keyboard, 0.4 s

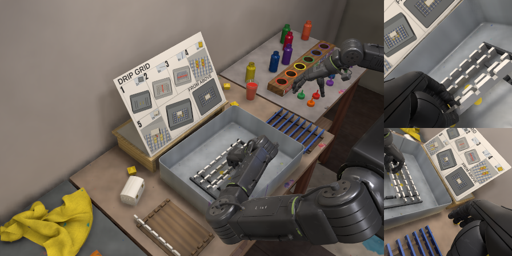R 421 820 1021, 0 100 0, -97 0 25, 81, tips 13 -10 103, 18 89 104, 3 90 105, -11 90 102, -24 88 86. L 167 1005 830, 2 100 -1, 69 -2 -72, 2, tips 12 -33 104, 20 -47 105, 5 -47 105, -9 -35 47, -18 -35 42. Base. Camera 1060, 0 70 71, 100 0 0

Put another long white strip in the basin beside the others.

L> f2 w1 x2 thumb -1 1 1
